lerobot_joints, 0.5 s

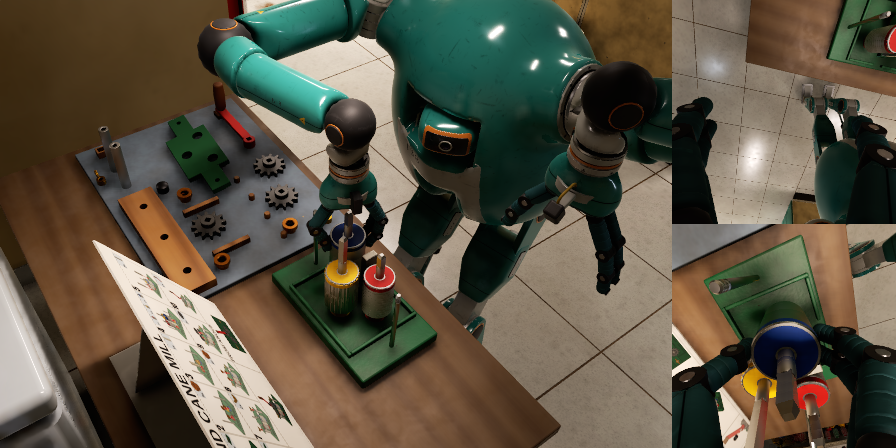R joints 110 35 -70 105 94 -93 -60, 405 31 139, 0 1 -100, -90 44 1, 51, tips 0 -34 145, 12 34 146, -12 35 146. L joints -2 114 55 118 -55 104 -42, 324 332 305, 0 0 -100, 0 -100 0, 126, tips 0 75 145, 12 -74 147, -12 -74 147. Torso joints 426. Base. Camera 926 521 928, -49 -48 -73, -72 70 2
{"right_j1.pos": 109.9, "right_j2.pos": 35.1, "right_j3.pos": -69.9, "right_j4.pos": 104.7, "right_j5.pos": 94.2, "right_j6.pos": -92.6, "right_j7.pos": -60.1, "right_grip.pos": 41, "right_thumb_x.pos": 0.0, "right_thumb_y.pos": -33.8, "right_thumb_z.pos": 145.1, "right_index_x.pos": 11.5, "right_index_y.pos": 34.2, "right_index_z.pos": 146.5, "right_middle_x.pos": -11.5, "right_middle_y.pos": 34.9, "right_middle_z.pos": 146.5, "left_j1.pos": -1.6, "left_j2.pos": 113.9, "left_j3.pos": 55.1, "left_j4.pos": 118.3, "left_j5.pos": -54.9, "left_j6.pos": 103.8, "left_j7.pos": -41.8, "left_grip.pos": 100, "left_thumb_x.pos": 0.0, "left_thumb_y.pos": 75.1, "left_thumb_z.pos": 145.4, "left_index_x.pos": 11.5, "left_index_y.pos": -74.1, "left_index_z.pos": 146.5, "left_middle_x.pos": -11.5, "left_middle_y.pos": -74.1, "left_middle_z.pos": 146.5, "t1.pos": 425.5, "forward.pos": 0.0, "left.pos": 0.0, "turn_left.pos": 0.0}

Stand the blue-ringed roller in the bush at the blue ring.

{"right_j1.pos": 109.1, "right_j2.pos": 35.0, "right_j3.pos": -70.3, "right_j4.pos": 105.0, "right_j5.pos": 93.3, "right_j6.pos": -92.1, "right_j7.pos": -60.0, "right_grip.pos": 29, "right_thumb_x.pos": 0.0, "right_thumb_y.pos": -0.1, "right_thumb_z.pos": 132.4, "right_index_x.pos": 11.5, "right_index_y.pos": 8.0, "right_index_z.pos": 139.2, "right_middle_x.pos": -11.5, "right_middle_y.pos": 6.9, "right_middle_z.pos": 138.5, "left_j1.pos": -1.6, "left_j2.pos": 113.8, "left_j3.pos": 55.1, "left_j4.pos": 118.5, "left_j5.pos": -54.9, "left_j6.pos": 103.9, "left_j7.pos": -41.7, "left_grip.pos": 100, "left_thumb_x.pos": 0.0, "left_thumb_y.pos": 75.1, "left_thumb_z.pos": 145.5, "left_index_x.pos": 11.5, "left_index_y.pos": -74.1, "left_index_z.pos": 146.5, "left_middle_x.pos": -11.5, "left_middle_y.pos": -74.1, "left_middle_z.pos": 146.5, "t1.pos": 426.0, "forward.pos": 0.0, "left.pos": 0.0, "turn_left.pos": 0.0}
